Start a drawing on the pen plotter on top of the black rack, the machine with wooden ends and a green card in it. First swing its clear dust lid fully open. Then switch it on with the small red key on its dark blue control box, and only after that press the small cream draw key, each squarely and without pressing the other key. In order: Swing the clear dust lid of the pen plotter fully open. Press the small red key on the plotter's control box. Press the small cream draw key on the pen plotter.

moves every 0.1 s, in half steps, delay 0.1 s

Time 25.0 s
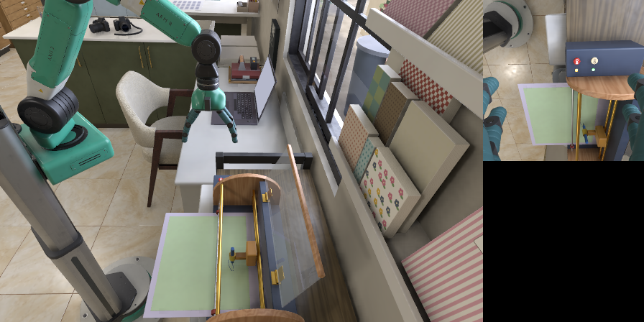C541 R480622418500599488600500503126t518426646i518574646m482574646r482426647e413525426

Rt500500501
hold
hold
hold
hold
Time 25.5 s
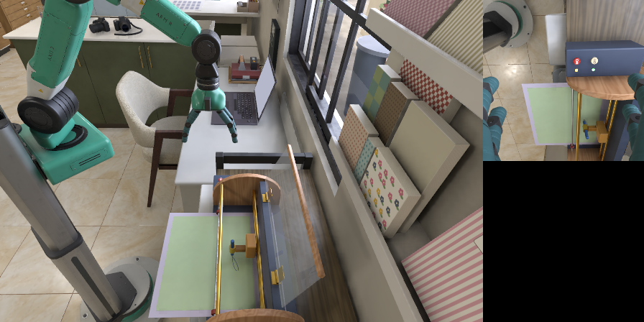C541 R480622418500599488600500503126t518426647i518574646m482574646r482426647e413525426

hold
hold
hold
hold
hold
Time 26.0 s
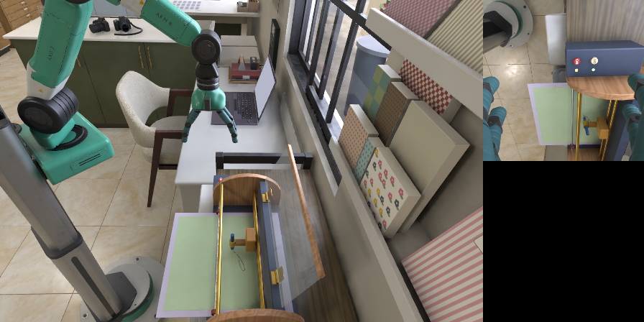C541 R480622418500599488600500503126t518426647i518574646m482574646r482426647e413525426

hold
hold
hold
hold
hold
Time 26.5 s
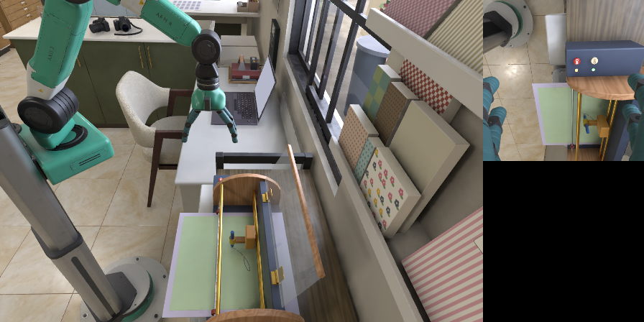C541 R480622418500599488600500503126t518426647i518574646m482574646r482426647e413525426

hold
hold
hold
hold
hold
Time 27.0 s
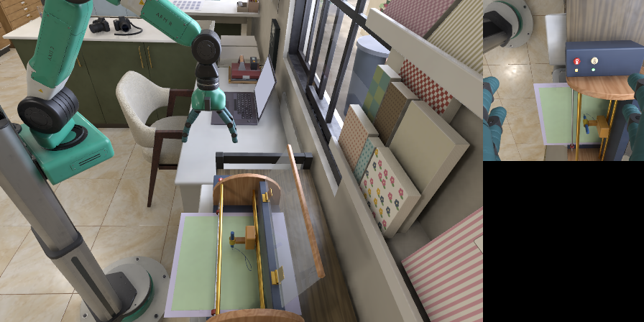C541 R480622418500599488600500503126t518426647i518574646m482574646r482426647e413525426

hold
hold
hold
hold
hold
